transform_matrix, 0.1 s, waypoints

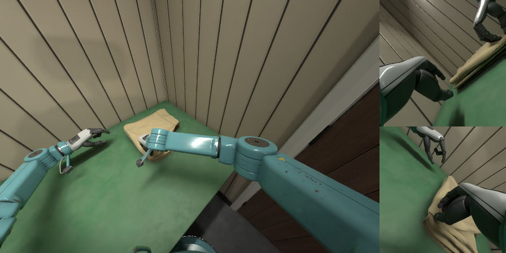R 492 193 56, 8 7 -99, 73 68 11, 14, tips 15 32 125, 21 62 125, 3 61 125. L 565 424 74, 61 -43 -67, -50 45 -74, 21, tips 15 -22 125, 15 -71 125, 6 -44 74. Base. Head 0 45. Camera 150 0 563, 71 0 -71, 0 -100 0
right matrix: -0.680 0.729 0.078 0.492 0.733 0.676 0.073 0.193 0.001 0.107 -0.994 0.056; gripper: 0.014; thumb: 0.015 0.032 0.125; index: 0.021 0.062 0.125; middle: 0.003 0.061 0.125
left matrix: -0.621 -0.496 0.607 0.565 -0.781 0.452 -0.430 0.424 -0.061 -0.741 -0.668 0.074; gripper: 0.021; thumb: 0.015 -0.022 0.125; index: 0.015 -0.071 0.125; middle: 0.006 -0.044 0.074
base: 0.000 0.000 0.000
head: -0.002 0.786

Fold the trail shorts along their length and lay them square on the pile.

right matrix: -0.680 0.730 0.077 0.492 0.734 0.676 0.073 0.193 0.001 0.106 -0.994 0.060; gripper: 0.026; thumb: 0.015 0.025 0.125; index: 0.021 0.066 0.125; middle: 0.003 0.068 0.126
left matrix: -0.621 -0.496 0.607 0.566 -0.781 0.452 -0.430 0.424 -0.061 -0.741 -0.668 0.075; thumb: 0.016 -0.022 0.125; index: 0.015 -0.072 0.125
base: 0.001 0.000 0.000
head: -0.004 0.786
